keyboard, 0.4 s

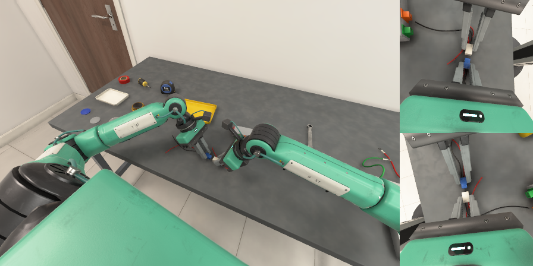R 69 520 347, -45 85 28, 54 1 84, 16. L 20 521 378, 48 82 -31, -54 0 -84, 15. Camera 1337, 0 73 68, 100 0 0

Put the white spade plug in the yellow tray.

R> d13 r19 s8 x9 L> z17
